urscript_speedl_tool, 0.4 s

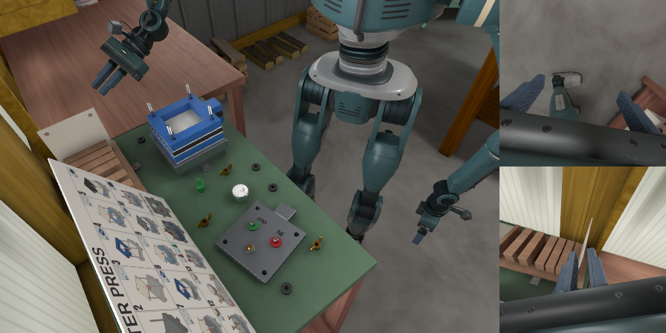R -412 473 696, -68 42 -60, -74 -40 55, 16. L 521 1037 582, 0 100 1, -61 1 -80, 110. Camera 1533, -5 75 65, 100 7 0

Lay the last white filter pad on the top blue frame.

speedl(in_tool([0.004, 0.013, 0.073, 0.00, -0.41, 0.58]), a=5) # right
rq_move(219) # right
speedl(in_tool([0.000, 0.000, 0.000, 0.00, 0.00, 0.00]), a=5) # left
rq_move(0) # left
